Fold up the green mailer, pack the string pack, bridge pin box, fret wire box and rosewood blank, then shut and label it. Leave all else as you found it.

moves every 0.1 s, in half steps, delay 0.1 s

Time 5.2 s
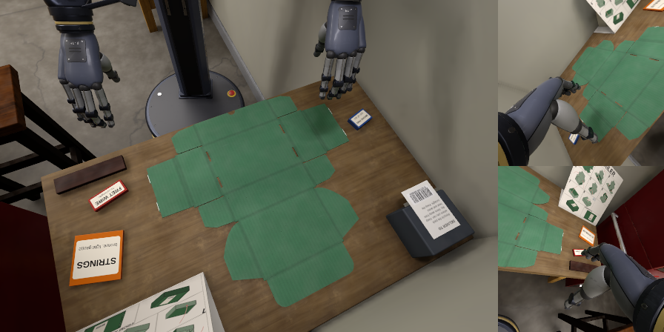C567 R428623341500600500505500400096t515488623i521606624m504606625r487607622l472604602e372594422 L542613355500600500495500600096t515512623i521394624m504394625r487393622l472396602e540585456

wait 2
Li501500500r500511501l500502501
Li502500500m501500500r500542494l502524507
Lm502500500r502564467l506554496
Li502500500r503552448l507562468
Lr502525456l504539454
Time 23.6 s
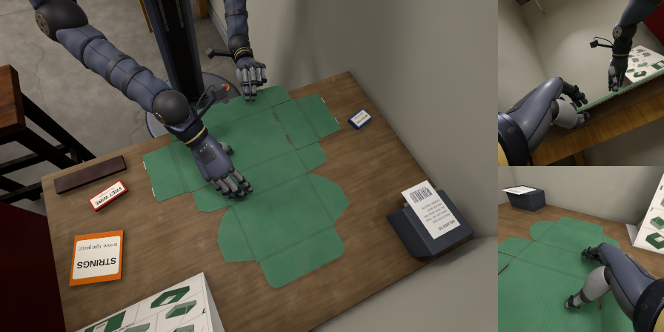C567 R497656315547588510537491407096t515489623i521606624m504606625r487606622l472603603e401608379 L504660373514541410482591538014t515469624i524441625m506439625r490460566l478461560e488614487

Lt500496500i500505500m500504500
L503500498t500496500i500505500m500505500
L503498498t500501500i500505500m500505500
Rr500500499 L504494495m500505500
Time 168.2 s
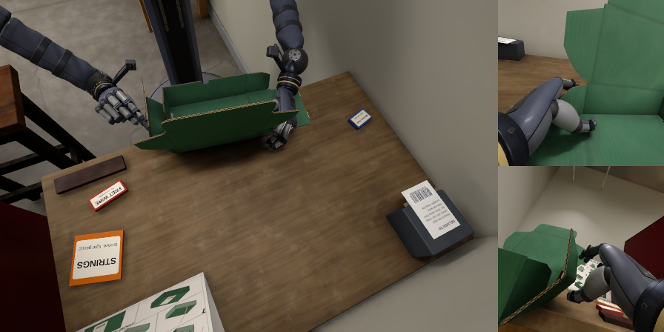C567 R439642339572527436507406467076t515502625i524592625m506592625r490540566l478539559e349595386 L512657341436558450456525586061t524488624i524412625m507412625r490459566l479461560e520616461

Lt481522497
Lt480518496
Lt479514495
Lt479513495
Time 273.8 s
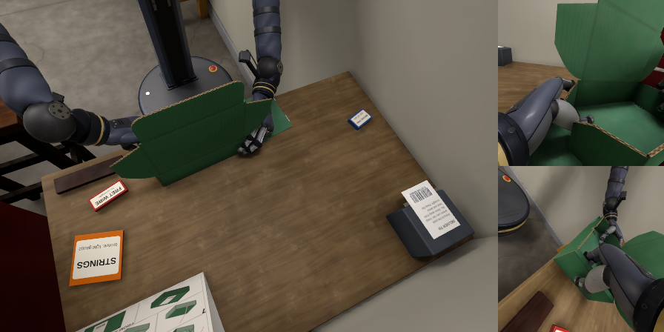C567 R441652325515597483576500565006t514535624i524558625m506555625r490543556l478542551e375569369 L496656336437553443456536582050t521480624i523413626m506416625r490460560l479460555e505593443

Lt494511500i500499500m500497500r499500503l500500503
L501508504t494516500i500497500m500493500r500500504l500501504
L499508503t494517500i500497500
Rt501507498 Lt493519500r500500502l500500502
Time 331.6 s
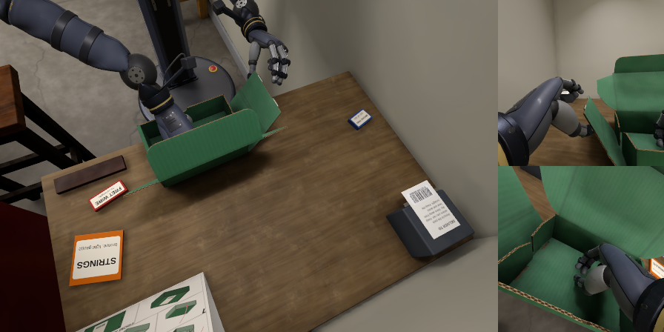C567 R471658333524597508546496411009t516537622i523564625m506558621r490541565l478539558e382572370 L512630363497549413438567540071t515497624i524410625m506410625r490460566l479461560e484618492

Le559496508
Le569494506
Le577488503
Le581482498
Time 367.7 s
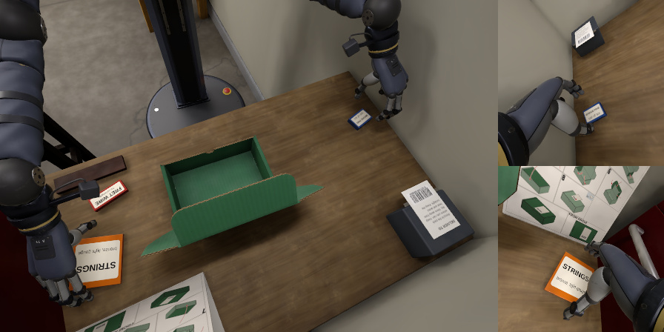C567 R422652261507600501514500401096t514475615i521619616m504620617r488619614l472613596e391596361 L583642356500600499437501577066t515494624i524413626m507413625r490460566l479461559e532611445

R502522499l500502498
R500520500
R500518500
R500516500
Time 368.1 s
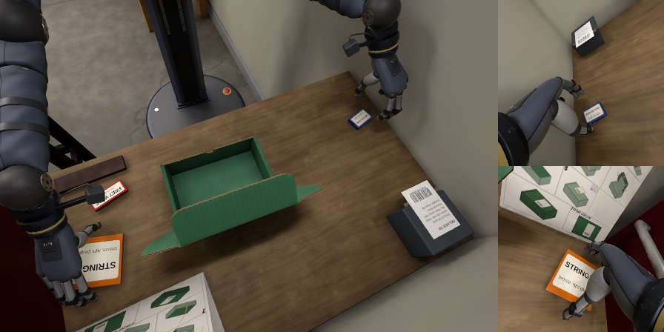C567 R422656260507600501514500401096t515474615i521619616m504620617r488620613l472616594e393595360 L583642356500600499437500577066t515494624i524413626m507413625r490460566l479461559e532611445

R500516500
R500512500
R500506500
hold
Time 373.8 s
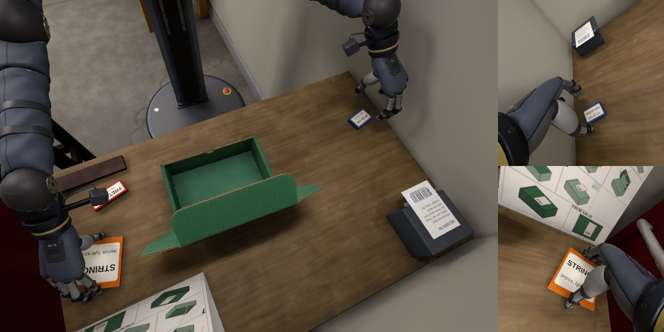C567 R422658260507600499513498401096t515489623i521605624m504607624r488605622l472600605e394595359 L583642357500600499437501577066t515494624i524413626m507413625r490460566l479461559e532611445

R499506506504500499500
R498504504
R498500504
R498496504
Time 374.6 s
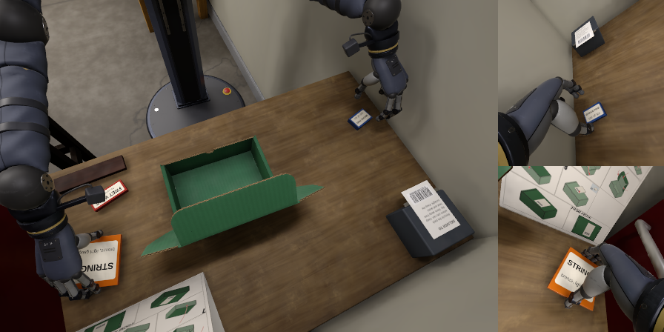C567 R422656260507600501513500401096t515489623i521605624m504606625r488605622l472600605e393595360 L583642356500600499437500577066t515494624i524413626m507413625r490460566l479461559e532611445

R500486500r500497501
hold
Rt500506501i500499500m500497500r500499500l500502499
Rt500492498i500506498
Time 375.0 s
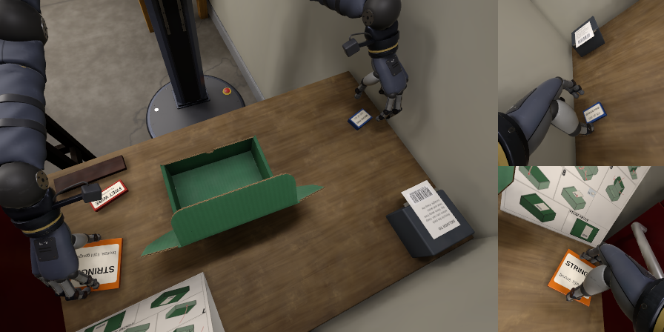C567 R422653260507600501513500401084t515501626i521595627m504604625r488602622l472600605e392596360 L583642356500600499437501577066t515494624i524413626m507413625r490460566l479461559e532611445

Rt500495499m500499500
Rt500491498m500499500
Rt500493498i501508498m500502500r500502500l500501499
R502500499499502516500t500487495i501518493m500510497r500511496l501507495
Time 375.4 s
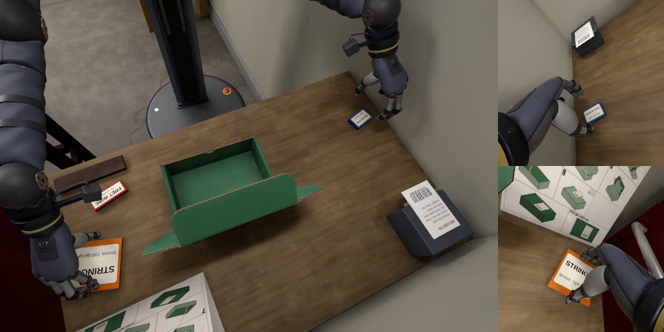C567 R422653260507600501513500401090t515494625i520597627m504602625r488602622l472602604e392596360 L583642356500600499437500577066t515494624i524413626m507413625r490460566l479461559e532611445

R503500498495504535500t500486494i500515494m500511496r500511496
R505498497493504546500t500490495i500512494l500508495
R504498495492504549500t500496497
R504498495492504545500
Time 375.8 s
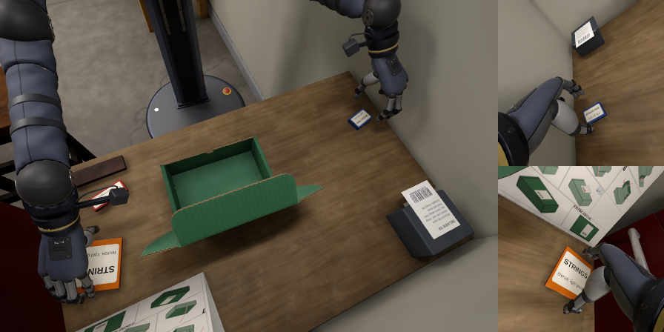C567 R421653260481598497511499401096t515481619i521610622m504613622r488613618l472610598e396595359 L583642356500600499437500577066t515494624i524413626m507413625r490460566l479461559e532611445

R502502496493504539500t502500500
R502502496496504532500
R502500499495502525500t499500500
R500500500497502517500
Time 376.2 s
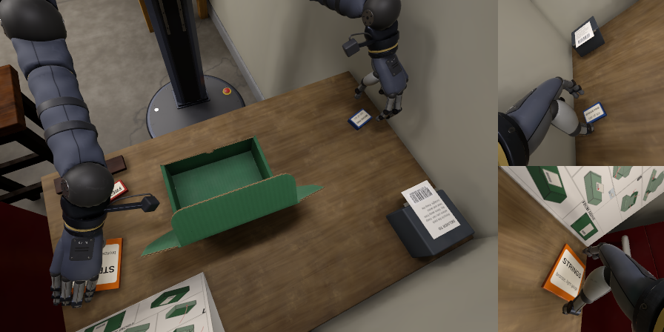C567 R421653258455589494508498400096t517481619i521611622m504613621r488613618l472611598e405591356 L583642356500600499437501577066t515494624i524413626m507413625r490460566l479461559e532611445

R500502500498500511500
R500504500499500506500
R500506500
R502510499
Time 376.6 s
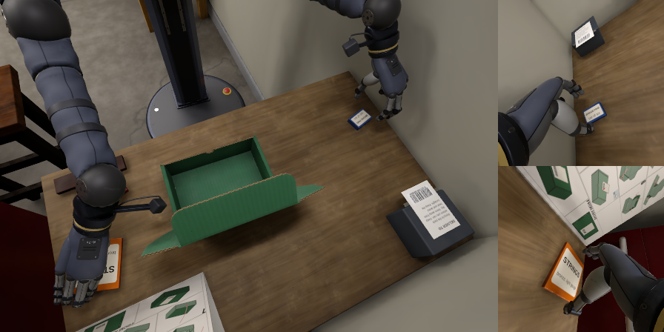C567 R420654258449586493508497400096t515481619i521611622m504613621r488613618l472611598e408589355 L583642356500600499437500577066t515494624i524413626m507413625r490460566l479461559e532611445

R500516500
R500520500
R500522500
R500514500
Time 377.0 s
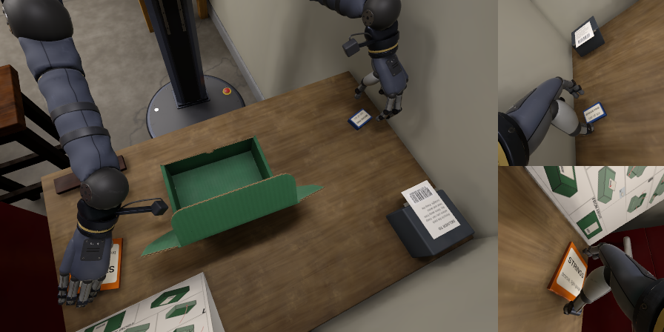C567 R421657258449586493508497400096t515481619i521611622m504613621r488613618l472611598e410587354 L583642356500600499437501577066t515494624i524413626m507413625r490460566l479461559e532611445

hold
hold
hold
R498502501
hold
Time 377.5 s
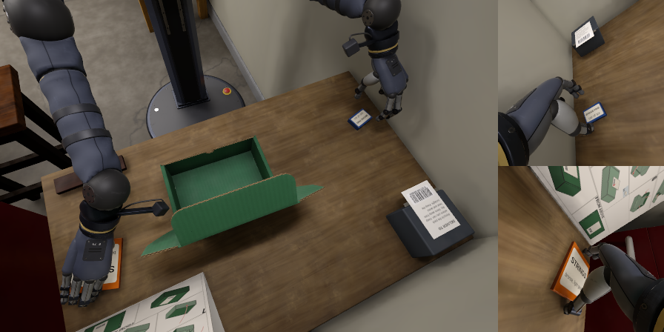C567 R421658258449586493508497400096t515481619i521611622m504613621r488613618l472611598e412586354 L583642356500600499437500577066t515494624i524413626m507413625r490460566l479461559e532611445

R500504500
hold
hold
R501502502t501500501i500501499m500499501r500498501l500496503
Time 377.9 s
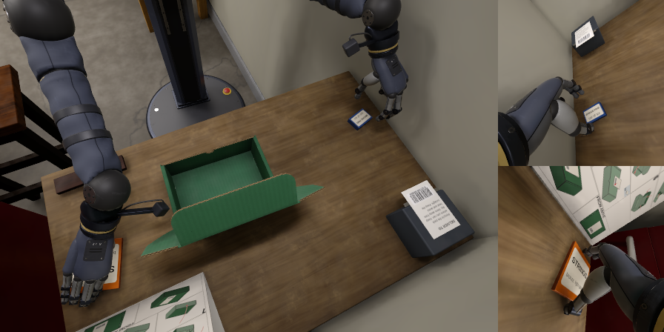C567 R421659258449586493508497400096t514481619i521612622m504613621r488613618l472611598e412586353 L583642356500600499437500577066t515494624i524413626m507413625r490460566l479461559e532611445

Rt501509505i500491503m500490504r500495503l500491506
R500504500t501505502i500493503m500499500r500491503l500492505
Rt501508502i501492503m500499500r500492503
Rt501510502i501492502m500499500r500492501l500496502
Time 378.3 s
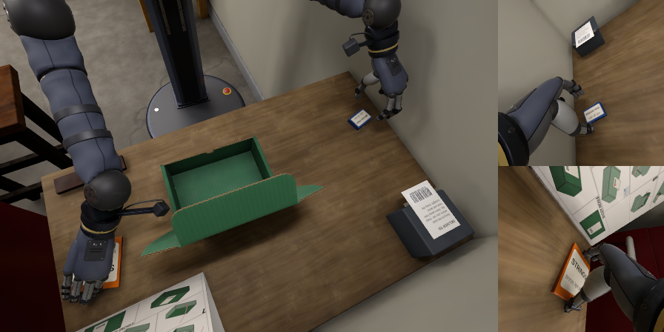C567 R421659258449586493508496400096t514484621i520605624m504609623r488607621l472603603e413585353 L583642357500600499437501577066t515494624i524413626m507413625r490460566l479461559e532611445

R498508501
Rt502507502
R497508502
Rt503505502
R497508502
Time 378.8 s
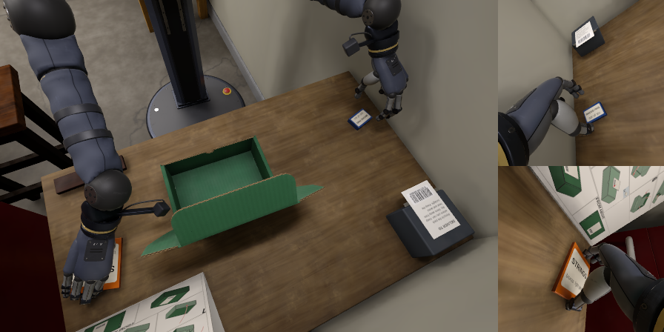C567 R421659258449586493508496400096t512487622i520604624m504607624r488601622l472600605e413585353 L583642357500600499437501577066t515494624i524413626m507413625r490460566l479461559e532611445

hold
hold
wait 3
Rt503508503i500487502m500495502r500495500l501497502
Rt503506503i500488502r500494500l501496502
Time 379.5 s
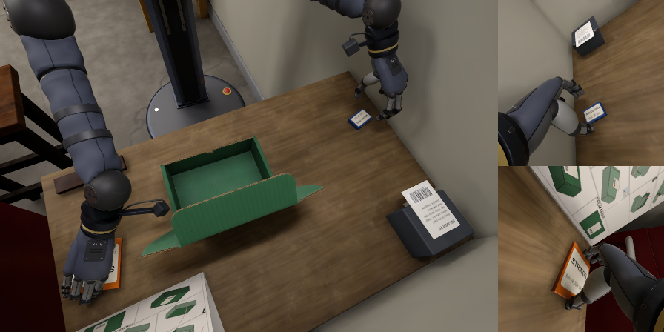C567 R421659258449586493508496400096t513488622i520604624m504606624r488600621l472600605e413585353 L583642357500600499437501577066t515494624i524413626m507413625r490460566l479461559e532611445

Rt503505502
Rt503507502m500499500l500498501
Rt503510503
R496508505t503508503
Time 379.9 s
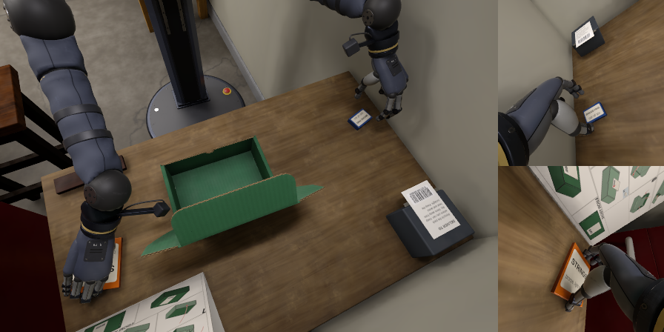C567 R421659258449586493508496400096t513486622i520602624m504603625r488595621l472596607e413585353 L583642357500600499437501577066t515494624i524413626m507413625r490460566l479461559e532611445

Rt503507503i501491501
Rt503506502
R497508502i501491501
Rt503509503i501490502
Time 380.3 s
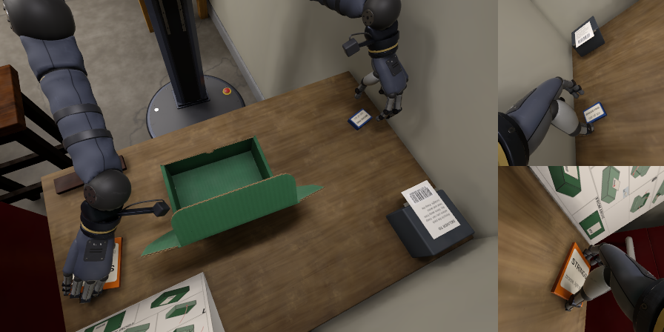C567 R421659258449586493508496400096t513486622i520602624m504603625r488595621l472596607e412585353 L583642357500600499437501577066t515494624i524413626m507413625r490460566l479461559e532611445

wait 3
Ri501489503
hold
hold
R497510502
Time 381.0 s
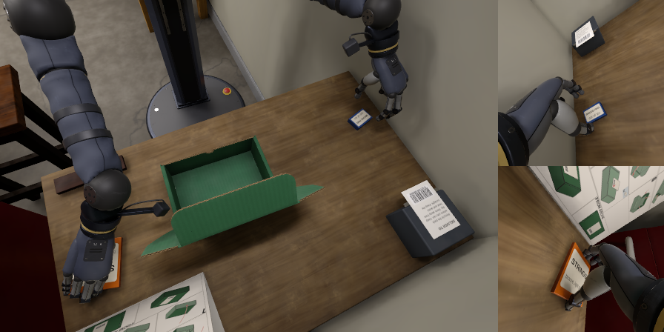C567 R421659258449586493508496400096t513486622i520602624m504603625r488595621l472596607e413585353 L583642357500600499437501577066t515494624i524413626m507413625r490460566l479461559e532611445

hold
hold
R498504501
R499506503
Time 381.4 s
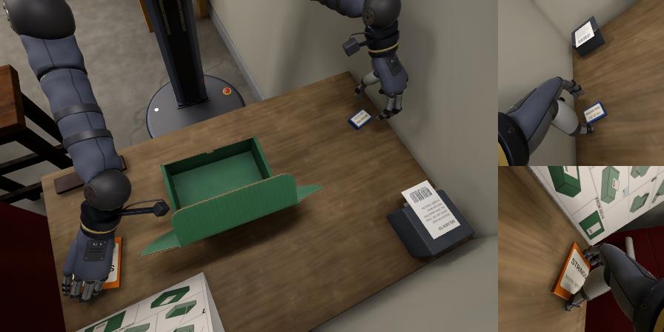C567 R421658258449586492508496400096t513486622i520602624m504603625r488595621l472596607e413585353 L583642357500600499437501577066t515494624i524413626m507413625r490460566l479461559e532611445

R499504503
R499502506
R498498504
R498496501
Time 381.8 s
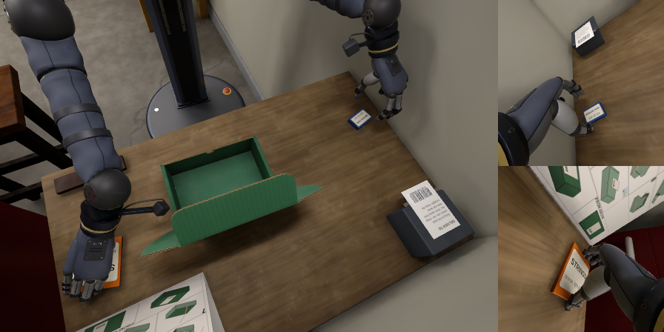C567 R421658258449586493508496400096t514486622i521602625m504603625r488595621l472596607e412586354 L583642356500600499437500577066t515494624i524413626m507413625r490460566l479461559e532611445

R498492501
R500488500t500509502i499490501m500499500
R500484500
R498484501t501508502i500494500
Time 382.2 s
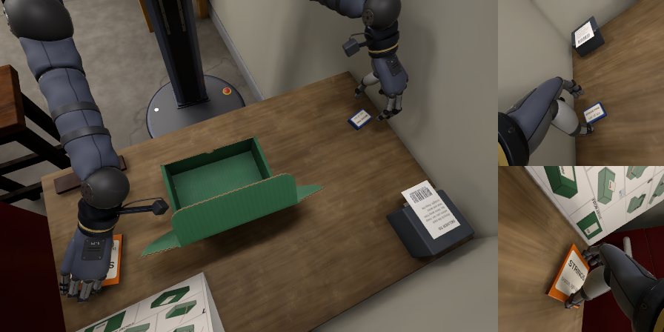C567 R421656258449586493508497400092t514491624i521595626m504602625r488595621l472596607e410588354 L583642356500600499437500577066t515494624i524413626m507413625r490460566l479461559e532611445

R500480500t500505501i500503500m500497500r500506500l500504498
R500476500t500499500i500506500m500498500
R500482500l500504498
Ri500504499r500501500
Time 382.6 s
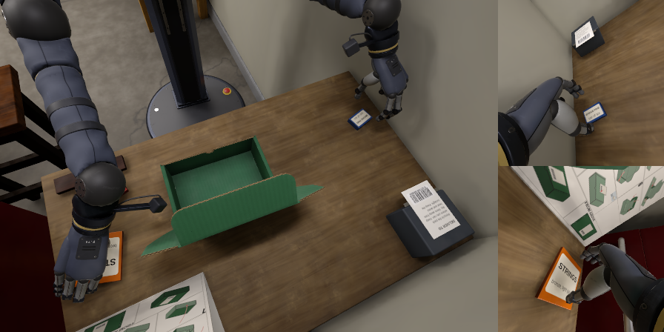C567 R421652259449586493508497400087t515496625i521597626m504600625r488600622l472599605e408590355 L583642356500600499437500577066t515494624i524413626m507413625r490460566l479461559e532611445

Ri500503500
R500500500t500498500i500503500m500501500r500501500l500501499
R499500503498498501500t500491497i500510497m500510498r500510498l500506496
R498500508t500487495i500512495m500513497r500513496l500508495
R496502512498496504500m500511497l500509494
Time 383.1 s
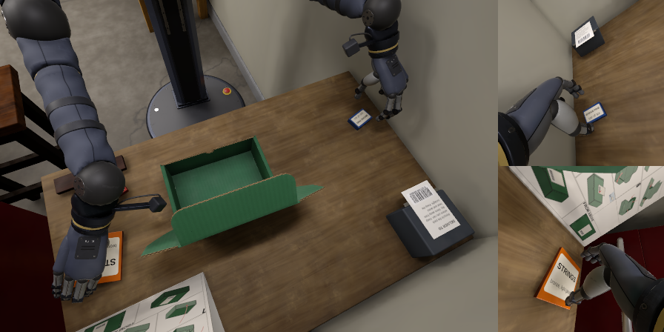C567 R421651259449586492509496400096t515491624i521602625m504602625r488603621l472601604e407590356 L583642356500600499437500577066t515494624i524413626m507413625r490460566l479461559e532611445

R498504511498496504500t500495497
R498508511499496503500
R498506508498496501500
R499506506498498501500
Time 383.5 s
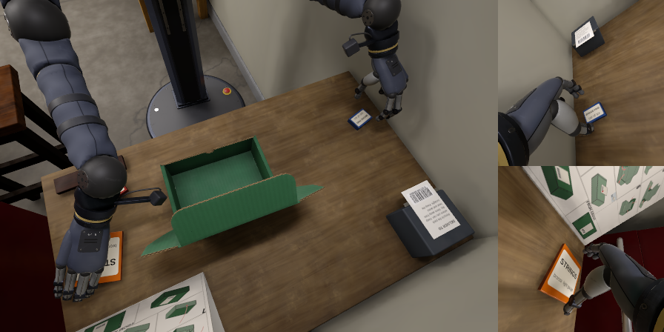C567 R420652261447584490512495401096t515481620i521613621m504613622r488613618l472610598e404594359 L583642356500600499437500577066t515494624i524413626m507413625r490460566l479461559e532611445

R499506503
R498508501
R498510501
R500512500
